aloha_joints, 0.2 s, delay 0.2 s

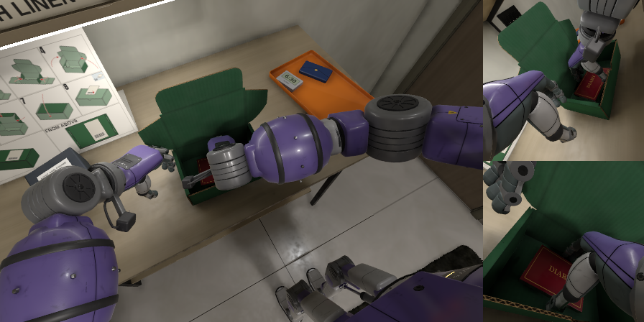R joints 70 -18 -88 60 23 -88 95, 450 195 925, 0 0 -100, 97 -25 0, 90, tips 15 -5 124, 21 99 126, 4 100 126, -13 100 121. L joints 28 64 -15 95 93 -64 -44, 440 339 1006, 6 -6 -100, -65 76 -9, 50, tips 15 -14 124, 21 -80 125, 4 -79 125, -12 -80 121. Torso joints 528. Base. Camera 160 271 1500, 43 -20 -88, -45 -89 -1
[0.484, 1.115, -0.262, 1.656, 1.623, -1.112, -0.761, 0.52, 0.015, -0.014, 0.124, 0.021, -0.080, 0.125, 0.004, -0.079, 0.125, -0.012, -0.080, 0.121, 1.225, -0.315, -1.542, 1.041, 0.398, -1.535, 1.661, 0.93, 0.015, -0.005, 0.124, 0.021, 0.099, 0.126, 0.004, 0.100, 0.126, -0.013, 0.100, 0.121, 0.528, 0.000, 0.000, 0.000]

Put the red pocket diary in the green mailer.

[0.484, 1.115, -0.263, 1.656, 1.623, -1.112, -0.760, 0.53, 0.015, -0.014, 0.125, 0.021, -0.080, 0.125, 0.004, -0.079, 0.125, -0.012, -0.080, 0.121, 1.364, -0.237, -1.518, 1.260, 0.530, -1.681, 1.685, 0.93, 0.015, -0.005, 0.124, 0.021, 0.099, 0.126, 0.004, 0.100, 0.125, -0.013, 0.100, 0.122, 0.528, 0.000, 0.000, 0.000]
